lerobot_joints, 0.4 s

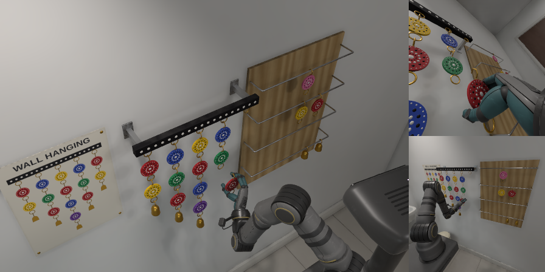R joints -26 39 0 124 52 -103 42, 530 65 1058, 100 0 0, 0 -77 64, 37, tips 13 13 105, 18 64 105, 3 61 105. Torso joints 565. Base. Camera -203 653 2167, 60 -40 -69, -55 -84 1
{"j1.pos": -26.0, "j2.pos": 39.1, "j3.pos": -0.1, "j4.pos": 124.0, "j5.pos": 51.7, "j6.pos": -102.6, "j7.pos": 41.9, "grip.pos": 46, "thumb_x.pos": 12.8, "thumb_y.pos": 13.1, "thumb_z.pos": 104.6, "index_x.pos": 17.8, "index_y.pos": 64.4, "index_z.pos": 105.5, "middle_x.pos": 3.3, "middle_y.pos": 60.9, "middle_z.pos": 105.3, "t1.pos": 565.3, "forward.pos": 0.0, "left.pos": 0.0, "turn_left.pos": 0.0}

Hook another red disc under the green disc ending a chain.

{"j1.pos": -27.0, "j2.pos": 39.7, "j3.pos": 0.8, "j4.pos": 121.9, "j5.pos": 52.5, "j6.pos": -102.5, "j7.pos": 40.0, "grip.pos": 28, "thumb_x.pos": 13.3, "thumb_y.pos": 18.3, "thumb_z.pos": 104.5, "index_x.pos": 17.6, "index_y.pos": 60.2, "index_z.pos": 105.3, "middle_x.pos": 3.3, "middle_y.pos": 60.8, "middle_z.pos": 105.3, "t1.pos": 565.3, "forward.pos": 0.1, "left.pos": 0.0, "turn_left.pos": 0.0}
